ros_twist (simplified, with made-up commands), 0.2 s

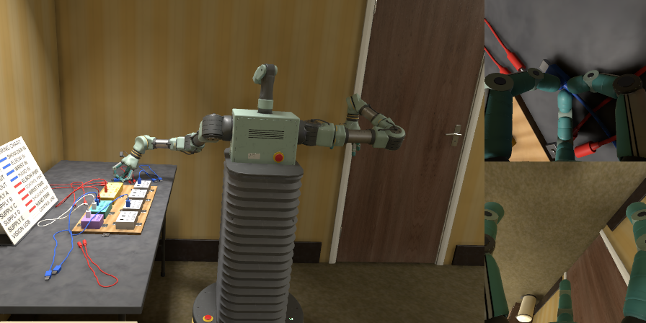R 231 -475 273, 0 0 -100, 100 0 0, 142, tips 0 -82 147, 71 41 147, -71 41 147. L 390 697 6, -20 51 -83, 96 -7 -28, 9, tips 0 11 132, 14 -7 132, -9 -5 133. Base. Camera -1633 252 719, 96 -10 -27, -8 -99 7

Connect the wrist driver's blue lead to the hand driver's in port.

right_twist: {linear: {x: 0.000, y: 0.000, z: 0.000}, angular: {x: 0.00, y: 0.00, z: 0.00}}
right_gripper: {position: 0.142}
right_thumb: {thumb_x: 0.000, thumb_y: 0.000, thumb_z: 0.000}
right_index: {index_x: 0.000, index_y: 0.000, index_z: 0.000}
right_middle: {middle_x: 0.000, middle_y: 0.000, middle_z: 0.000}
left_twist: {linear: {x: -0.003, y: 0.000, z: 0.019}, angular: {x: 0.00, y: 0.00, z: 0.00}}
left_gripper: {position: 0.000}
left_thumb: {thumb_x: 0.000, thumb_y: 0.000, thumb_z: 0.000}
left_index: {index_x: 0.000, index_y: 0.000, index_z: 0.000}
left_middle: {middle_x: 0.000, middle_y: 0.000, middle_z: 0.000}
cmd_vel: {linear: {x: 0.000, y: 0.000}, angular: {z: 0.00}}
